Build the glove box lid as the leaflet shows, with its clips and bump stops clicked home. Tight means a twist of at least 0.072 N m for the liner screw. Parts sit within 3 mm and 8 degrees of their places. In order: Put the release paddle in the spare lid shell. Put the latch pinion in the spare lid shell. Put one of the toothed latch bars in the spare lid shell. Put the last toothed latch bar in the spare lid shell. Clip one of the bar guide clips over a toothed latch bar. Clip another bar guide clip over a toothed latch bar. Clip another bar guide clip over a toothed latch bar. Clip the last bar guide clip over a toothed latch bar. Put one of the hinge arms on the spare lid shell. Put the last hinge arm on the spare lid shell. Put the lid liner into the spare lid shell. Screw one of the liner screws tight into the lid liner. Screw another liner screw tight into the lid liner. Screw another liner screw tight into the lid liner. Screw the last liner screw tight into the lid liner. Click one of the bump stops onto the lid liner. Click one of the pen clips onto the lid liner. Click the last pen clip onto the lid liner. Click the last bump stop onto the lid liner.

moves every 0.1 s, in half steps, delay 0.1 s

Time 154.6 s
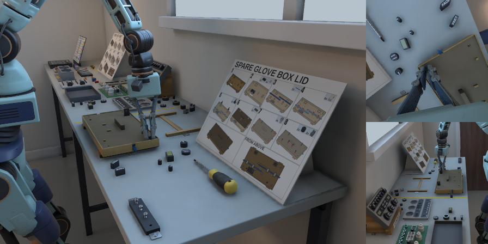C520 R472592485506600497400506505008e419453512

R498504500506620499500
R498504500506618499500
R498504500507608497500
R500504500507594497505
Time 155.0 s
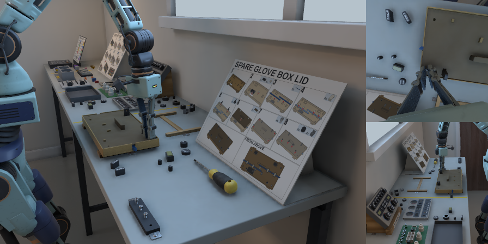C520 R471592485506600498440506580008e419457521

R500504498502558500500
R500502498500516500500
R500502500498468502500
R500500500496428501500
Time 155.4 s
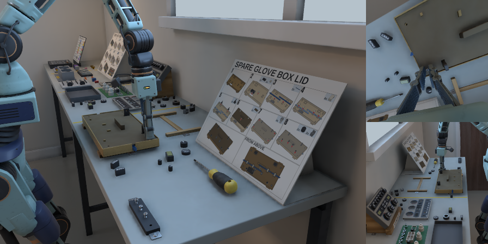C520 R471592485506600498465504594013e419457522

R500500500494402501500
R500502498492388501500
R502502498491384503500
R502502502493384503500
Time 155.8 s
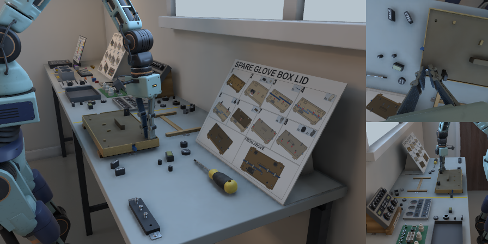C520 R471592485506600497410507544013e418454514

R502502502495384503500
R502502502493382503500
R502502500493384503500
R500502500493384503500
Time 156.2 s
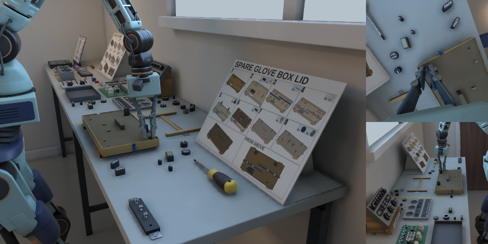C520 R471592485506600497410504458013e418451505

R500500498493384503500
R500500498494384501500
R502500500494384501500
R504502499493384503500
